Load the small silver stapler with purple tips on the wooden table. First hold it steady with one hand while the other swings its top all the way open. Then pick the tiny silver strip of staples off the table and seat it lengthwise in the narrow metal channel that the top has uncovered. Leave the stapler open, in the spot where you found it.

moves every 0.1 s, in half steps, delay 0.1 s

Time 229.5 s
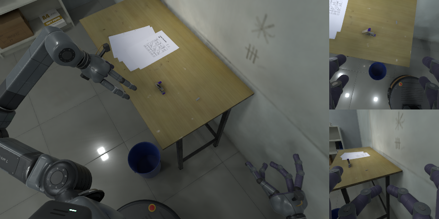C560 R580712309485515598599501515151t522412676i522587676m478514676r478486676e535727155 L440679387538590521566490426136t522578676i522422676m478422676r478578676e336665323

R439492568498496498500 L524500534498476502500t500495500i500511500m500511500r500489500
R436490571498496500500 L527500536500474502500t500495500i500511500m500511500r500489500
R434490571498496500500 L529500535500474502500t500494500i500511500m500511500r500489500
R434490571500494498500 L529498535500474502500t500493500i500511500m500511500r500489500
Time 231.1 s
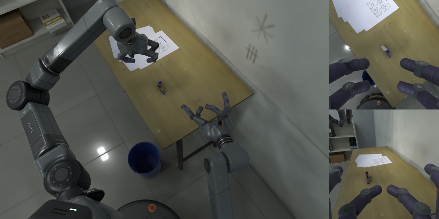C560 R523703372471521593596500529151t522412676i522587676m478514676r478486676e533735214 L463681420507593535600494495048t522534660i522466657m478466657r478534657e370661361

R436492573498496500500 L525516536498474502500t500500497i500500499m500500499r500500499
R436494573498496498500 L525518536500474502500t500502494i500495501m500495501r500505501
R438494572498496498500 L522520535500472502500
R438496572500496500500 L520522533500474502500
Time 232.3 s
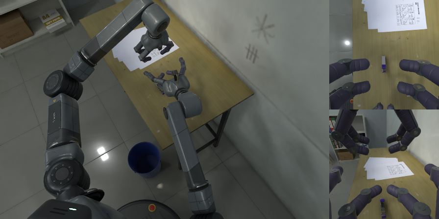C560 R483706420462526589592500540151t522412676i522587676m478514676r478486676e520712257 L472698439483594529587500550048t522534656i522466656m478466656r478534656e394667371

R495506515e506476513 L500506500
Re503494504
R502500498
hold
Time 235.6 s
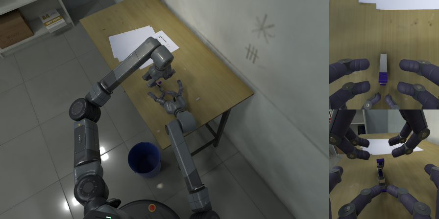C560 R482756423461526588592500540151t522412676i522587676m478514676r478486676e521758258 L472748439482594529585500552048t522534656i522466656m478466656r478534656e394715371

hold
hold
R500500500
Re518484501
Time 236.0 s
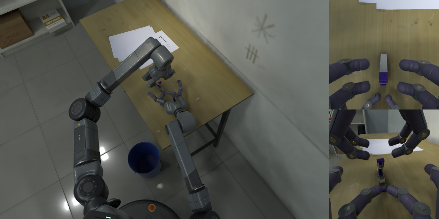C560 R482756423461526588592500540151t522412676i522587676m478514676r478486676e521758258 L472748439482594529585500552048t522534656i522466656m478466656r478534656e394715371

Re535470500
Re536464500
Re533462500
Re531460501
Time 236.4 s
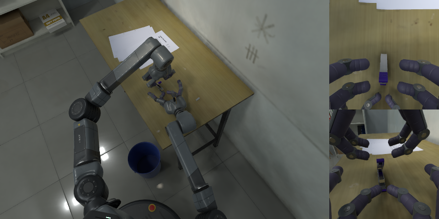C560 R482756423461526588592500540151t522412676i522587676m478514676r478486676e528751258 L472748439482594529585500552048t522534656i522466656m478466656r478534656e394715371

Re529460501
R500502500e521464502 L500502500t500496499i500504500m500504500r500496500
R492510510500502500500e500480510 L498506502t500488499i500512500m500512500r500488500
R485520519e477496518 L496510503t500489500
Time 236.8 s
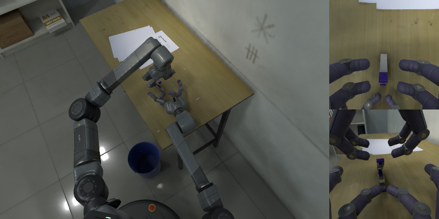C560 R482757424462526589592500539151t522412676i522587676m478514676r478486676e531744260 L472749439482594529585500552040t522530655i522470656m478470656r478530656e394715371

R482524526e467502520 L497516505t500497500i500505500m500505500r500495500
R486522525e469498520 L497518507500502502500t500501500i500503500m500503500r500497500
R491516516e478498514 L497520507t500501500
R495512507e487500508 L497516505t500498500i500502500m500502500r500498500
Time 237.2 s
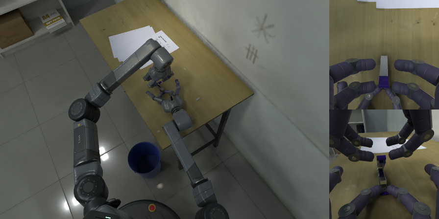C560 R478761429462526589592500539151t522412676i522587676m478514676r478486676e525743264 L471753440482594529586501552029t522525656i522477656m478477656r478523656e393716371

R498512502e494500503 L496514503t500501500i500501500m500501500r500499500
R498512500r500501499e496502501 L498510502t500498499i500504498m500504498r500496498
Rm500498499e496504501 L500506502t500497500i500501500m500501500r500499500
Lt500497499i500503499m500503499r500497499
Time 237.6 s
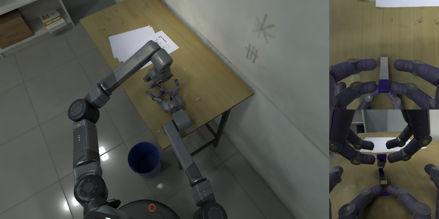C560 R478762429462525589592500539151t522412676i522587676m478515676r478486676e525743264 L471755441482594529586501552025t522524655i522479655m478479655r478521655e393716371

R500512500m500497498 Lt500498501i500499501m500499501r500501501
Rm500496498r500501500
Rr500501501 L500502502t500497501i500503501m500503501r500497501
L500502502500500498500t500495501i500504501m500504501r500496501
L501504504500498498500t500495500i500505500m500505500r500495500
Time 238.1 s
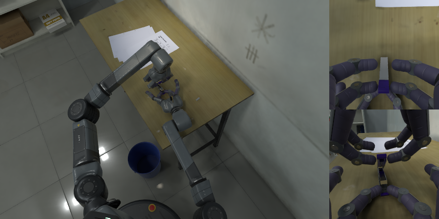C560 R478762429462525589592500539151t522412676i522587676m478514676r478487676e524744264 L471755441482594529586500552018t522519656i522482656m478481656r478518656e392716371

Lt500496500i500505500m500502500r500495500
L500504502t500496500i500505500m500500499r500500499
Lt500497500r500501500
Lt500501499i500501499m500503499r500498499
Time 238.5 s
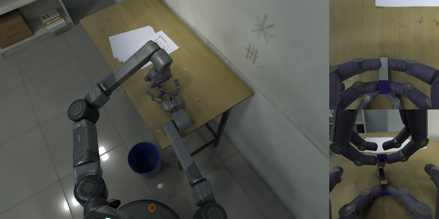C560 R478762429462525589592500539151t522412676i522587676m478515676r478487676e524744264 L471755441482594529585500552007t522514656i522487656m478482656r478517656e392716371

Lt500500498i500502498m500506498r500494498
L500500502t500498497i500505496m500509496r500491496
L497496507502500500500i500506497m500509496r500491496
L494490511504500501500i500505497r500491496
L491486518505500503500i500502499
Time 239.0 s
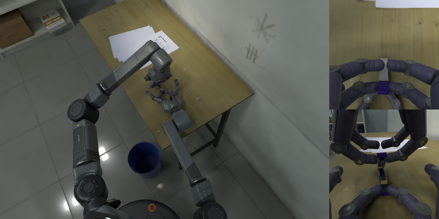C560 R478762429462525589592500539151t522412676i522587676m478515676r478487676e524744264 L470754442482594531585499552000t522512653i522493652m478483655r478516656e392716371

L488486523507500505500
L484486525507500505500
L481486530509500504500
L480490536509500506500
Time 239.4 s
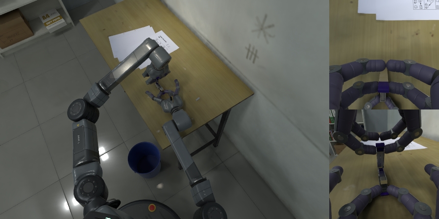C560 R478762429462525589592500539151t522412676i522587676m478514676r478487676e524744264 L467751448479591535585499552000t522512653i522493652m478483655r478515656e392715371

L477494539509500506500
L477500539511500506500
L475506541513500506500
L477514541512500508500
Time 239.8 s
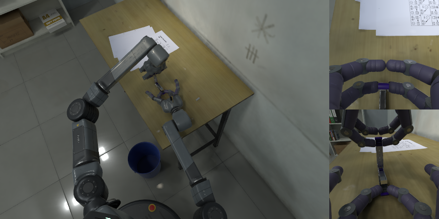C560 R478762429462525589592500539151t522412676i522587676m478514676r478487676e524744264 L462750456475587542585499552000t522512653i522493652m478483655r478515656e392715371

L477520539512500508500
L480524534511500506500
L483528529511500506500
L484532525511500506500
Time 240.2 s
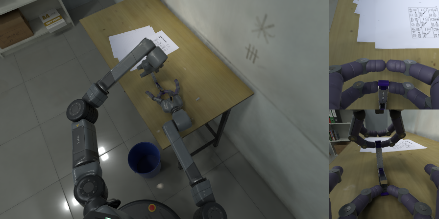C560 R478762429462525589592500539151t522412676i522587676m478514676r478487676e524744264 L457755464470582549585500552000t522512653i522493652m478483655r478515656e391716370

L487532521509500506500
L493530516507500505500
L494528511507500505500
L496526509507500503500
